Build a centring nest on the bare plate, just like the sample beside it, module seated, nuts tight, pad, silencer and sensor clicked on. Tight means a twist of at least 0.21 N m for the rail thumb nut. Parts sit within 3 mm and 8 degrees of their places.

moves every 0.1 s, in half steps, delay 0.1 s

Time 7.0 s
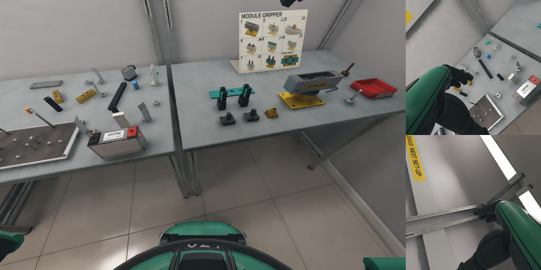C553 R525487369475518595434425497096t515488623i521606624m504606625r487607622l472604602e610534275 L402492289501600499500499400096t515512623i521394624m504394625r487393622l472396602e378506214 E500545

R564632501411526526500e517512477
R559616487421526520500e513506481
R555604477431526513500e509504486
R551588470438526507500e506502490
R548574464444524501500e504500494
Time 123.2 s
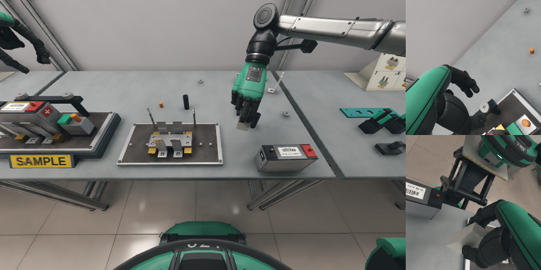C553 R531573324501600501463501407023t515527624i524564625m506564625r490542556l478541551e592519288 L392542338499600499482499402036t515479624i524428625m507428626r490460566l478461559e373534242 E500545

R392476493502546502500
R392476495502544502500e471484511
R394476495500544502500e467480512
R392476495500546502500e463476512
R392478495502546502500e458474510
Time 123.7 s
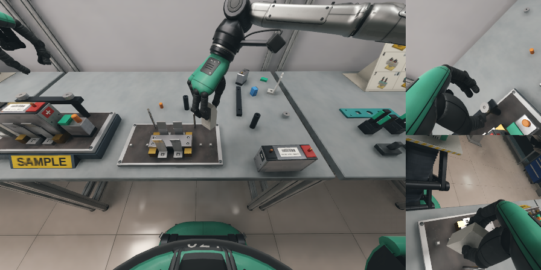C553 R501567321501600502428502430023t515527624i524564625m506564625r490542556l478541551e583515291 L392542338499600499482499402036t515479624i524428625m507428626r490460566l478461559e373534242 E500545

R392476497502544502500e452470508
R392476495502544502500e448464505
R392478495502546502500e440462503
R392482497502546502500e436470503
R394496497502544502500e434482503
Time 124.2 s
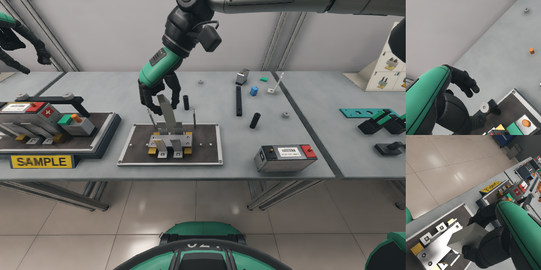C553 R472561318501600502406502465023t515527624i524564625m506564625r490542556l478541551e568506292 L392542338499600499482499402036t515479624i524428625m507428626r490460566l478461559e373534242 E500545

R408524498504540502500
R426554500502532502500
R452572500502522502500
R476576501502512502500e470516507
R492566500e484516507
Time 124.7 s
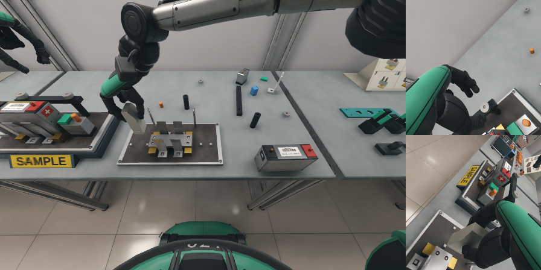C553 R450569316502600502400502497023t515527624i524564625m506564625r490542556l478541551e552504293 L392542338499600499482499402036t515479624i524428625m507428626r490460566l478461559e374534242 E500545

R498548500
R502526500
hold
hold
hold
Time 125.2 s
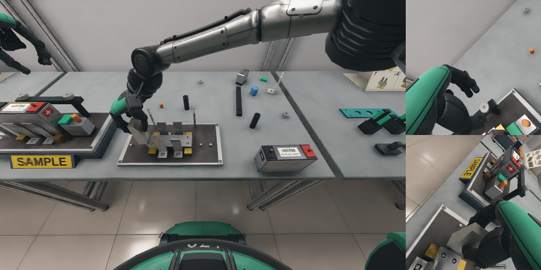C553 R449581317501600503400501498023t515527624i524564625m506564625r490542556l478541551e550508294 L392542338499600499482499402036t515479624i524428625m507428626r490460566l478461559e373534242 E500545

R502500502
R502504502502500502500
R502514502
R502526500
R500532500
R500530500
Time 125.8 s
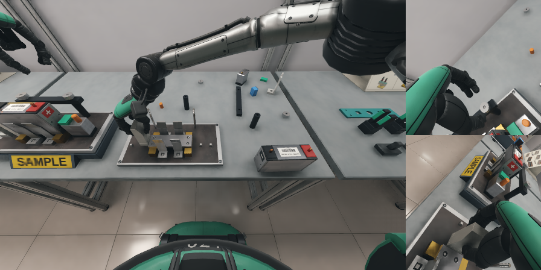C553 R449585317500600503400500498023t515527624i524564625m506564625r490542556l478541551e550509295 L392542338499600499482499402036t515479624i524428625m507428626r490460566l478461559e373534242 E500545

R500522500
R500518500
R500516500
R502514500
R502508500
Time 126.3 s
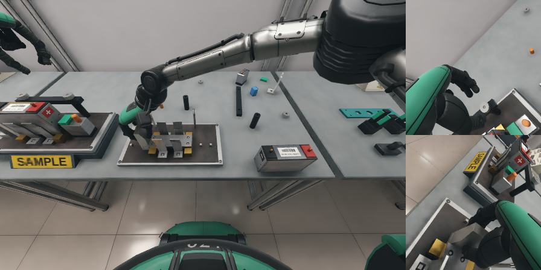C553 R449591317500600503400500498023t515527624i524564625m506564625r490542556l478541551e549513296 L392542338499600499482499402036t515479624i524428625m507428626r490460566l478461559e373534242 E500545

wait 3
Rt500509498i499496499m500496498
Rt499500500i500500501m500499500
R500500500t500499500i500501500m500501500
Rt500498500i500501500m500502500
R502498500t500498500i500502499m500502500
R502494500t500498500i500503500m500503500
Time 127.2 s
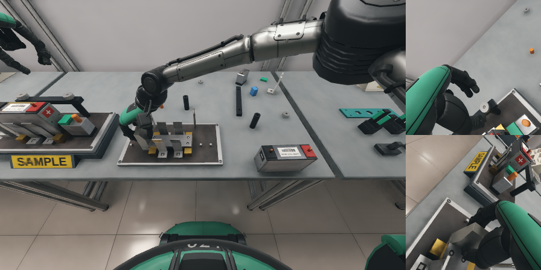C553 R449591317500600504400500498027t515524624i524566625m506566625r490542556l478541551e549513296 L392542338499600499482499402036t515479624i524428625m507428626r490460566l478461559e373534242 E500545

R500476500t500492500i500509500m500509500r500500503l500499501e500484494 Le500500500
R500454498t500488500i500513500m500514500r500499504l501498505e500472492
R500436498t500491500r500497505
R500428498i500506500r500499505l500499503
R500438498r500500504l500500502
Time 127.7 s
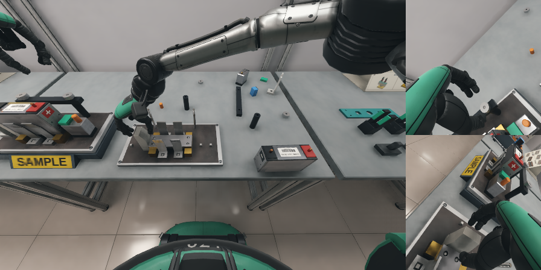C553 R449583317500600504400500498051t515514624i524579625m506580625r490541560l479539555e550508294 L392542338500600499482499402036t515479624i524428625m507428626r490460566l478461559e373534242 E500545

R500452498r500501503l500500502
R500474498r500500502
Rr500500502l500500502
hold
hold
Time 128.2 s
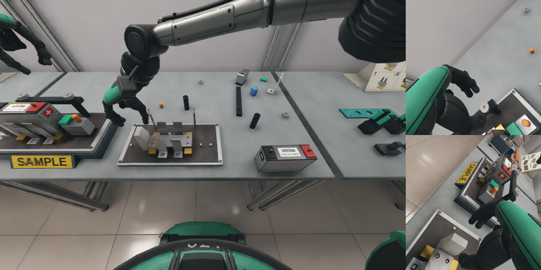C553 R449572317500600504400500499054t515512624i524581625m506582625r490540565l478539558e552505293 L392543338499600499482499402036t515479624i524428625m507428626r490460566l478461559e373534242 E500545

R500500500l501500501 B502498503
B507495511
B515490522
B523485532
B529481540
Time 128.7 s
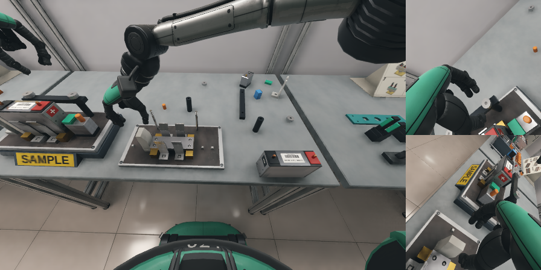C552 R449572317500600504400500499054t515512624i524581625m506582625r490541566l479539560e552505292 L392542338500600499482499402036t515479624i524428625m507428626r490460566l478461559e373534244 E500545

B534478546
B536477550
B536477551
B534478548
B530480543
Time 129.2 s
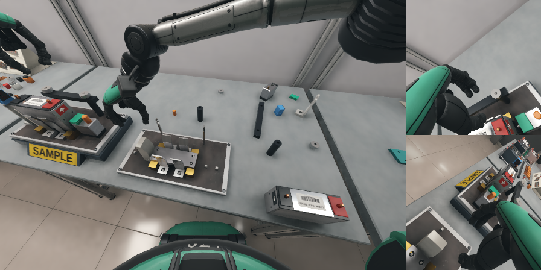C553 R449572317500600503400500499054t515512624i524581625m506582625r490541566l479539560e551505293 L392542338499600499482499402036t515479624i524428625m507428626r490460566l478461559e373534242 E500545

B525484535
B518489524
B509494513
hold
hold
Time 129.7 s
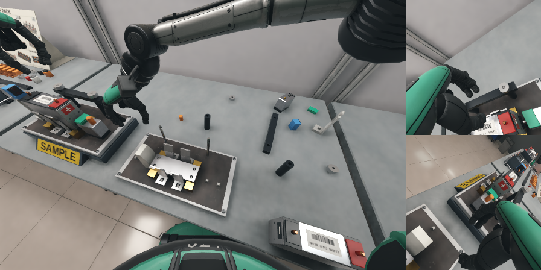C553 R449573317500600503400500499054t515512624i524581625m506582625r490541566l479539560e551505292 L392543338499600499482499402036t515479624i524428625m507428626r490460566l478461559e373533241 E500545

hold
hold
hold
hold
hold
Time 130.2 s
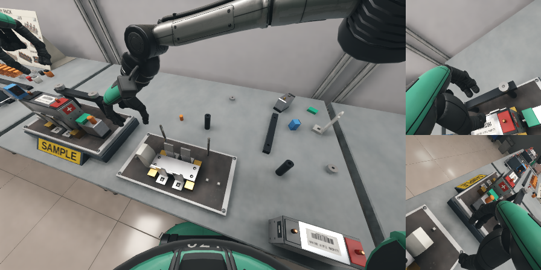C553 R449572317500600503400500499054t515512624i524581625m506582625r490541566l479539560e551505293 L392543338499600499482499402036t515479624i524428625m507428626r490460566l478461559e373534242 E500545

R502498498
R520500505500504500500
R543504514500508500500
R565506523500512500500
R579506526500516500500e562490489
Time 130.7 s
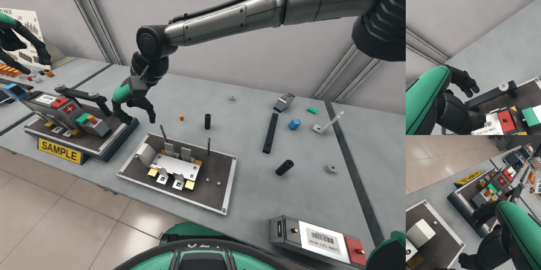C553 R455573319500600504400500503054t515513624i524581625m506582625r490541566l479539560e556504293 L392543338500600499482499402036t515479624i524428625m507428626r490460566l478461559e374534242 E500545

R592506530498518500500e567486483
R598506531498518500500e571492481
R600508533500518500500e575496476
R600508533500518498500e571500475
R600508533498520498500e563504475
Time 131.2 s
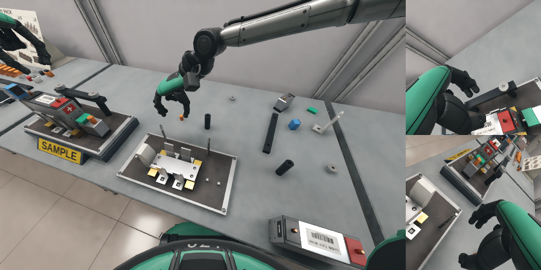C553 R478575328500600503402499518054t515513624i524581625m506582625r490541566l479539560e575502289 L392542338500600499482499402036t515479624i524428625m507428626r490460566l478461559e373534242 E500545

R600508533498520500500e563504471
R600508533500518500500
R600506533500518498500
R600510531498520498500e551512470
R600508533498520500500e547514470
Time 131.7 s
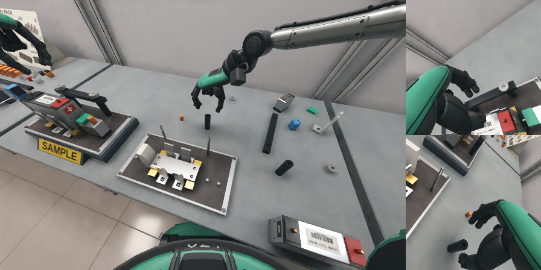C552 R505577339501600503406500535054t515512624i524581625m506582625r490541566l479539560e592505282 L392543338500600499482499402036t515479624i524428625m507428626r490460566l478461559e373534242 E500545

R600508535500518500500e547526472
R600508535500518498500e547534472
R600508533500518498500e541530472
R600506533500520500500e531522476
R600508533500520500500e531530476
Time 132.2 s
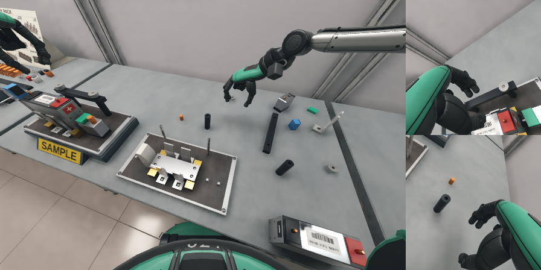C553 R534580350501600502415500553054t515512624i524581625m506582625r490541566l479539560e605511275 L392542338500600499482499402036t515479624i524428625m507428626r490460566l478461559e373534242 E500545

R600508533500518498500
R600510533498518498500
R600508535500520500500
R600506535500520500500e510514492
R602508533500520498500e504506496
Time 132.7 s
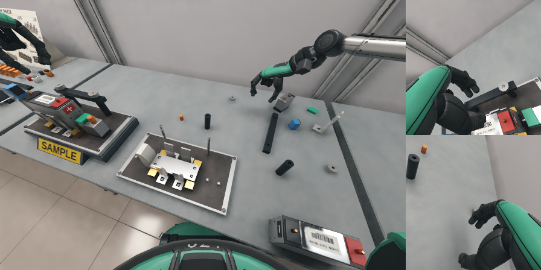C553 R561582361501600501427501568054t515512624i524581625m506582625r490541566l479539560e612518270 L392542338499600499482499402036t515479624i524428625m507428626r490460566l478461559e373534242 E500545

R600508535500518498500
R598508533500518500500
R590506532500518500500
R579506528500516498500
R561504521500512498500
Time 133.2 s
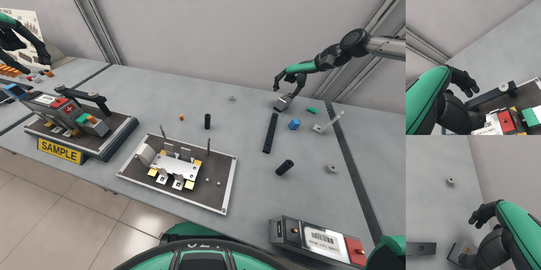C553 R587584371502600499439501579054t515513624i524581625m506582625r490541566l479539560e612522270 L392542338499600499482499402036t515479624i524428625m507428626r490460566l478461559e373534242 E500545

R543502514502508500500e494504510
R524500507e496498504
R508498502500502498500
hold
R498500500
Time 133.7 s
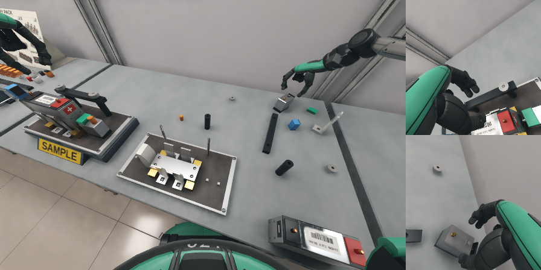C552 R595585374502600499444502582054t515513624i524581625m506582625r490541566l479539560e611524273 L392543338499600499482499402036t515479624i524428625m507428626r490460566l478461559e373534242 E500545

R498502500
R498514502500498500500
R496530504502496500500
R496540504
R500540502
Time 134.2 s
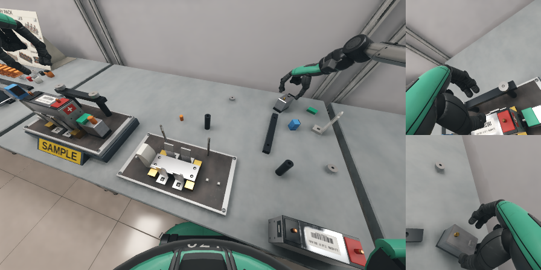C552 R594590375502600500442501581054t515513624i524581625m506582625r490541566l479539560e610525274 L392543338499600499482499402036t515479624i524428625m507428626r490460566l478461559e373534242 E500545

R502538498
R502530498500500500500
R500516500
hold
hold
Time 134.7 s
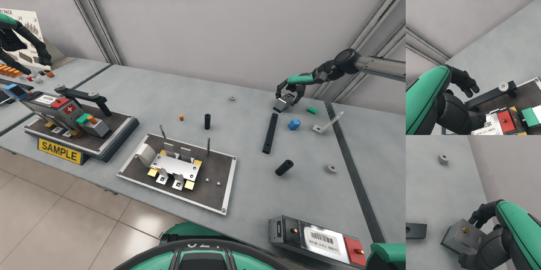C552 R594597375502600500442501581054t515513624i524581625m506582625r490541566l479539560e610529275 L392543338499600499482499402036t515479624i524428625m507428626r490460566l478461559e373534242 E500545

hold
Rt500505500i500495500m500495500
hold
Rt500505500i500495500m500495500
Rt500504500i500495500m500495500
Rt500504500i500495500m500495500
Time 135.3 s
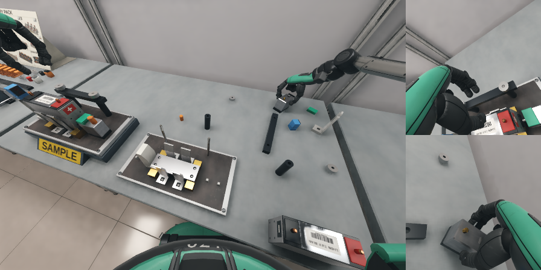C552 R594597375502600500442501581044t515517624i524576625m506576625r490541566l479539560e610529275 L392543338499600499482499402036t515479624i524428625m507428626r490460566l478461559e373534242 E500545

Rt500504500i500495500m500495500
Rt500504500i500495500m500495500
Ri499498499m500498499
Rt501513498i499494499m500494498r500500498l500500498
Rt502523494i498490497m500490496r500500497
Rt502526493i499488497m500488496l501500497
Rt502526493i499486497m500486496r500500497
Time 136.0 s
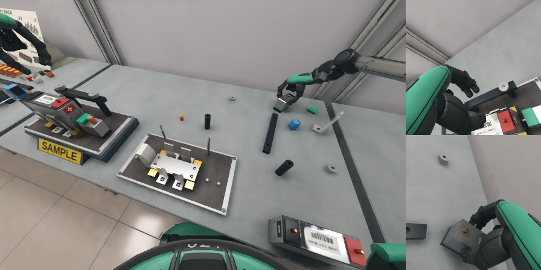C552 R594597375502600500442501581035t515521624i524571625m506571625r490541564l479539558e610529275 L392543338499600499482499402036t515479624i524428625m507428626r490460566l478461559e373534242 E500545

Rr500500497l501500498
Ri498486497m499487496r500500497l500500498
Rr500500497l500500498
R500490498
R500472498r500501497l500501498
R500458500
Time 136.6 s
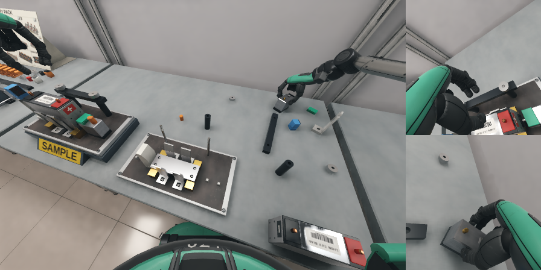C552 R594597374502600500442502581035t515521625i524571625m506571625r490540559l479539554e610529275 L392543338499600499482499402036t515479624i524428625m507428626r490460566l478461559e373534242 E500545

R500454500e500478500
R500464500i499487497r499501498l500501498
R498480500
hold
hold
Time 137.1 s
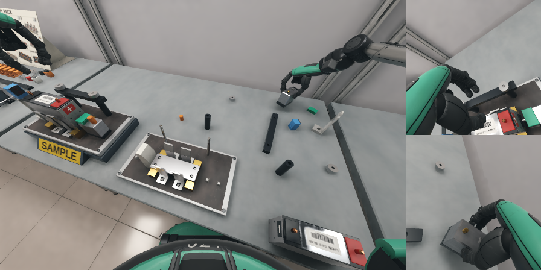C553 R594588374502600500442501581035t515521625i524571625m506571625r490542556l478541551e610525274 L392542338499600499482499402036t515479624i524428625m507428626r490460566l478461559e373534242 E500545

hold
R483494483500488500500
R464494464500476500500
R445492449500464500500
R433492435498454500500
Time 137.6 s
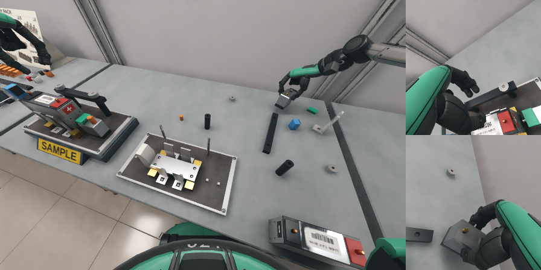C553 R590588369503600500433502574035t515521625i524571625m506571625r490542556l478541551e612525271 L392542338499600499482499402036t515479624i524428625m507428626r490460566l478461559e373534242 E500545

R424492428498448500500e517498473
R420494424498444500500e513496477
R418494422498444502500e509494484
R418494420498444502500
R418492420496444502500
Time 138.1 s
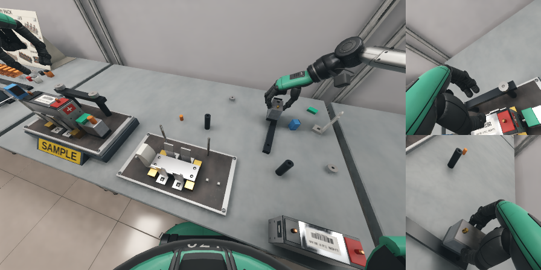C553 R570587349503600501406502533035t515521625i524571625m506571625r490542556l478541551e617524265 L392543338499600499482499402036t515479624i524428625m507428626r490460566l478461559e373534242 E500545

R418492420496442500500
R418494420498442500500
R418494420498444502500e493496512
R418494422496444502500e489490517
R418494422496444500500e483490525
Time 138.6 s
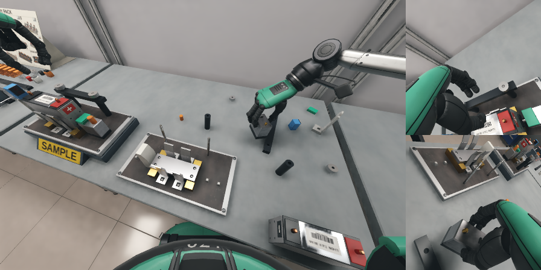C553 R549586327502600501402503480035t515521625i524571625m506571625r490542556l478541551e617524265 L392542338499600499482499402036t515479624i524428625m507428626r490460566l478461559e373534242 E500545

R418494420498442500500e477488531
R420494420498442500500
R420494422498444500500
R420494422496444500500
R420494422496444502500e452488550
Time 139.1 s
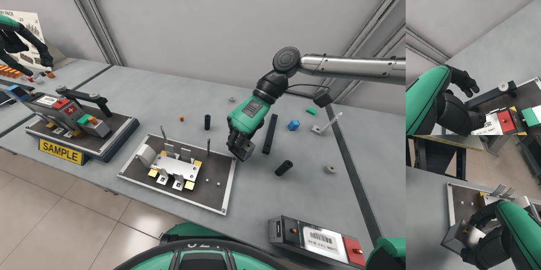C552 R528586305503600501426503433035t515521625i524571625m506571625r490542556l478541551e610523274 L392543338499600499482499402036t515479624i524428625m507428626r490460566l478461559e373534242 E500545

R420494424498446502500e442484553
R427498429500450500500e440490551
R435504439500456502500e438500547
R454514458500468504500e452506534
R473522477502480504500e473506519
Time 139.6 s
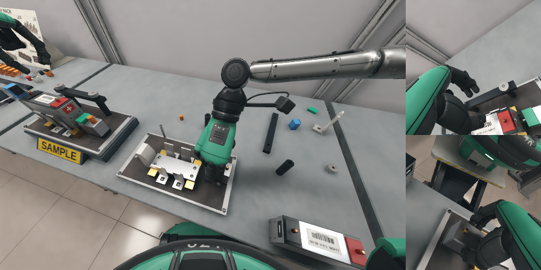C553 R509585285502600501464501407035t515521625i524571625m506571625r490542556l478541551e594519287 L392542338499600499482499402036t515479624i524428625m507428626r490460566l478461559e374534242 E500545

R490516490
R498502496
hold
hold
R500498502
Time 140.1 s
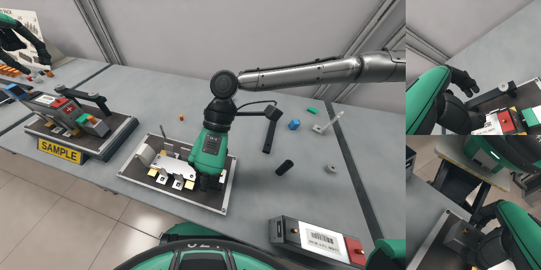C552 R507588283500600502470502405035t515521625i524571625m506571625r490542556l478541551e589521289 L392543338499600499482499402036t515479624i524428625m507428626r490460566l478461559e373534242 E500545

R500502504
R500508502
R502512500
R500512500
R500512502
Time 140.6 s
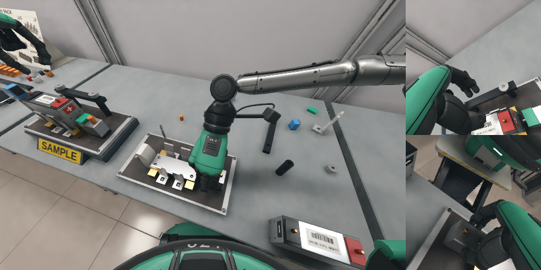C553 R507591283500600502470502405035t515521625i524571625m506571625r490542556l478541551e589522290 L392543338499600499482499402036t515479624i524428625m507428626r490460566l478461559e373534242 E500545

R500512500
R500510500
hold
R498502500
hold
hold
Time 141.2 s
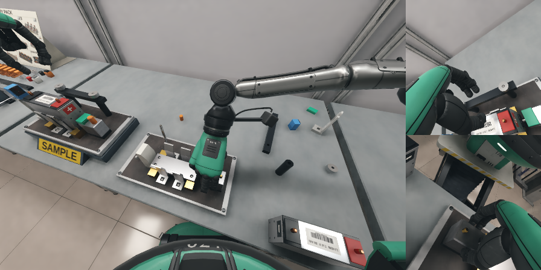C552 R507593284500600502470502405035t516521625i524570625m506571625r490542556l478541551e589523290 L392542338499600499482499402036t515479624i524428625m507428626r490460566l478461559e373534242 E500545

R500504500t500514497i499493498m500494498r500501500
Rt499500500i500499500m500499500r500500499
Rt500499500i500501500m500501500r500499500
Rt500499500i500502500m500502500r500499500
Rt500499500i500502500m500502500
Rt500498500i500503500m500503500r500501500
R500500500t500494500i500507500m500507500r500499502l500499501
Rt500495500m500506500r500499506l500498505
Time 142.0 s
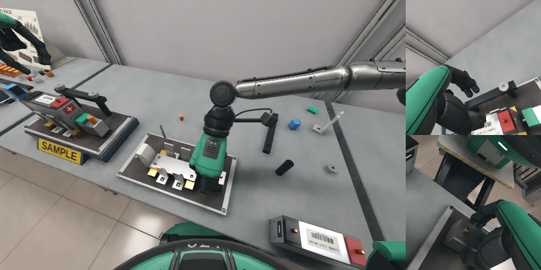C553 R507594284500600502470502405040t516518625i524573625m506573625r490541556l478541551e589524290 L392543338499600499482499402036t515479624i524428625m507428626r490460566l478461559e373534242 E500545

Rt500497500r500499505l500499504
hold
R500488500r500501504l501500502
R502468500t500501500e508482494
R508444502500506500500e517472485
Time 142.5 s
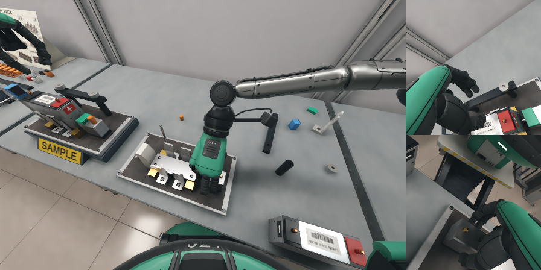C553 R507593284500600502470502405051t515514625i524580625m506580626r490540562l478540556e589523290 L392543338499600499482499402036t515479624i524428625m507428626r490460566l478461559e373534242 E500545

R516426507500516500500r500500502l500500502e529468475
R533432518498528500500i499500500e548478462
R551458530498542500500r500499501l500500502e566486447
R564486537498552500500
R566500541500556500500
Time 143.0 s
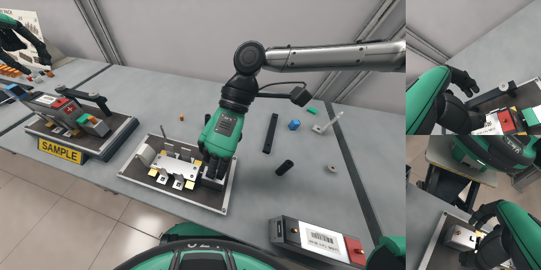C552 R514578288500600502451501413050t515514625i523580625m506580626r490541566l478539558e600517282 L392543338500600499482499402036t515479624i524428625m507428626r490460566l478461559e374534242 E500545

R566510541500556500500
R564512541500554500500
R564512541500554498500e545512440
R564512541498554498500e537510440
R564510541500554500500
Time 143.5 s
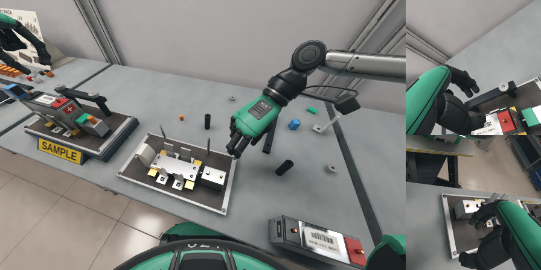C552 R531580300501600501414501450050t515514625i523580625m506580626r490540566l479539559e616521265 L392543338500600499482499402036t515479624i524428625m507428626r490460566l478461559e373534242 E500545

R566512541500554500500
R566512541500554498500
R564512541500556498500
R564510541500556500500
R564512541500554500500
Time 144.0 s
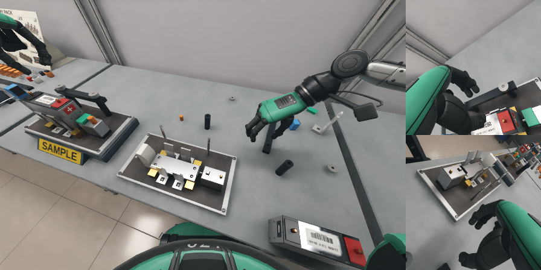C552 R549583312501600500400501500050t515514625i523580625m506580626r490540566l479539559e624527251 L392543338500600499482499402036t515479624i524428625m507428626r490460566l478461559e373534242 E500545

R566512541500554498500
R566512541500554498500
R564512541500554498500
R564512541500554500500
R564510543502554500500
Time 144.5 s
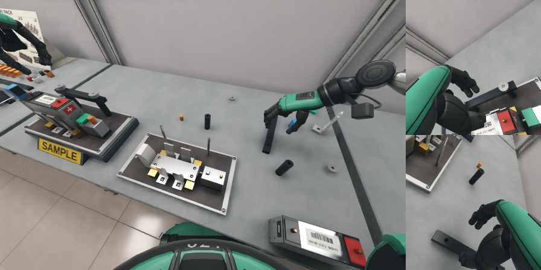C552 R566587324501600499413501549050t515514625i523580625m506580626r490540566l479539559e627530242 L392543338499600499482499402036t515479624i524428625m507428626r490460566l478461559e373534242 E500545

R566510543502556498500
R566512541500556498500
R564512541500554498500
R564510543500554498500
R564510543502554498500
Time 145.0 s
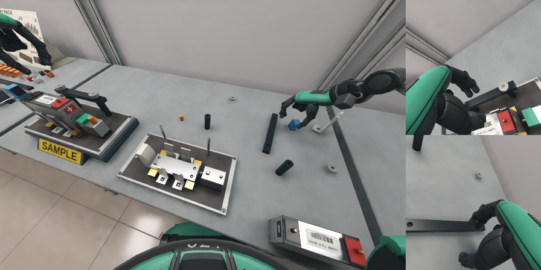C552 R584590337500600499449501586050t515514625i523580625m506580626r490540566l479539559e628532239 L392543338499600499482499402036t515479624i524428625m507428626r490460566l478461559e373534242 E500545

R564510543502556498500e497488518 Le498500500
R564512541500556498500
R564510543500554496500
R564512543500554496500
R566510543500556498500
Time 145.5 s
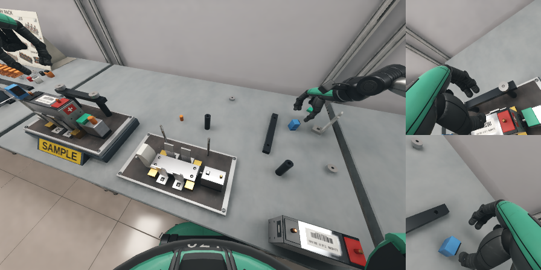C552 R599593348500600499494501600050t515514625i523580625m506580626r490540566l479539559e626530245 L392543338499600499482499402036t515479624i524428625m507428626r490460566l478461559e373534242 E500545

R566512543500556498500
R564510543500556496500e481486555
R564510543500556496500e475486561
R562508541500552498500e473494559
R556510537500548498500e471498555
